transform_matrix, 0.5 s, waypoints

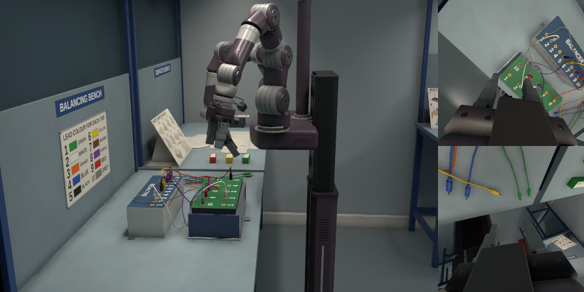R 230 -151 156, -47 -33 -82, 23 -94 24, 50. L 247 445 338, 22 14 -97, 58 -82 1, 50. Base. Camera 59 1917 696, 11 -96 -24, -99 -11 -2
right matrix: 0.851 0.227 -0.473 0.230 0.071 -0.943 -0.325 -0.151 -0.520 0.243 -0.819 0.156; gripper: 0.050
left matrix: 0.787 0.578 0.216 0.247 0.561 -0.816 0.137 0.445 0.255 0.013 -0.967 0.338; gripper: 0.050
base: 0.000 0.000 0.000

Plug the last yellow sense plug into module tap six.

right matrix: 0.676 -0.275 -0.683 0.174 -0.193 -0.962 0.195 -0.193 -0.711 0.000 -0.703 0.066
left matrix: 0.787 0.578 0.215 0.247 0.561 -0.816 0.138 0.443 0.255 0.012 -0.967 0.339
